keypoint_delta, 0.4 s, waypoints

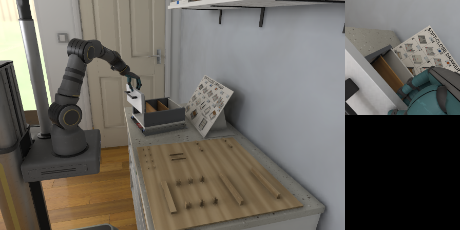R -212 391 1363, 5 100 -2, 87 -3 48, 11, tips 13 27 104, 18 50 105, 3 50 105. Base. Camera 627, 1 37 93, 100 -2 0

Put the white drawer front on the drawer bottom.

R500507497512499506494499495t501519493i499490496m501489494
